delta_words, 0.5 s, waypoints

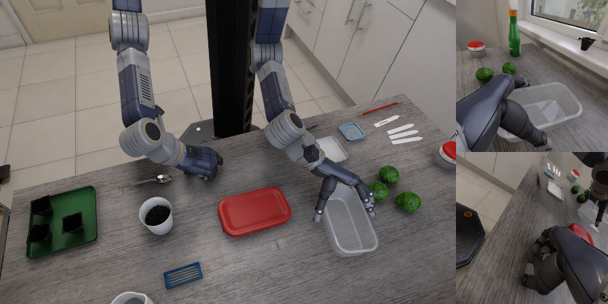R -73 653 427, -1 100 8, 99 0 17, 12, tips 18 28 107, 18 66 108, 6 44 74, -10 40 66, -21 39 60. L 259 605 280, 12 74 -66, -99 9 -8, 96, tips 16 14 122, 22 -107 124, 4 -106 125, -13 -107 121, -28 -105 102. Camera 649, -1 80 60, 100 1 0

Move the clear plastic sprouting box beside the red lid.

R down 2 tipaway 0 close 7t499505500i500496500m500500500r500500500l501500500 L right 1 down 3 tipaway 0 close 6t497495501i499501500m500500500r500499500l500500500
